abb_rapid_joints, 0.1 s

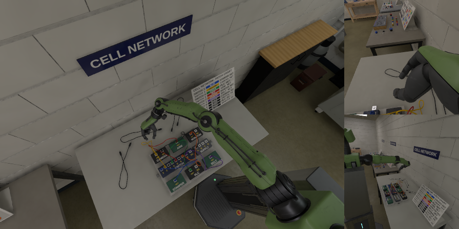R joints -43 87 37 65 130, 324 -675 1188, 22 56 -80, 91 -41 -4, 14, tips 15 26 124, 15 67 125, 6 44 74, -10 40 66. Torso joints 938. Base. Camera 391 -382 2116, -25 -34 -91, -83 56 2
MoveAbsJ [-43.0,87.3,37.3,64.6,130.0], vmax, fine, tool0;
g_MoveTo 14.1;
Set_thumb [14.6,26.4,124.1];
Set_index [15.2,67.1,125.5];
Set_middle [6.5,43.9,74.4];
Set_ring [-9.8,40.3,65.8];
Set_torso [937.6];
Set_base [0.0,0.0,0.0];

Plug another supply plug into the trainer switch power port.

MoveAbsJ [-43.0,87.3,37.2,64.7,130.0], vmax, fine, tool0;
g_MoveTo 13.9;
Set_thumb [14.7,26.4,124.1];
Set_index [15.1,67.4,125.5];
Set_middle [6.4,43.8,74.4];
Set_ring [-9.9,40.1,65.3];
Set_base [0.0,0.0,-6.5];
